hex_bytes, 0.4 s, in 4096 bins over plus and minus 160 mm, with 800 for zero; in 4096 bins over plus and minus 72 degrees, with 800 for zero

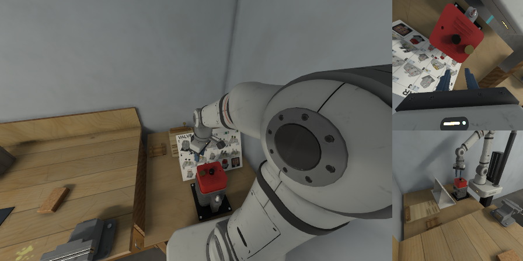R 16 485 394, -6 100 4, -55 0 -83, 34. Base. Camera 785, 0 64 77, 100 0 0

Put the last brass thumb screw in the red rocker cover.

40646C74B82271D8B4BD5800800800
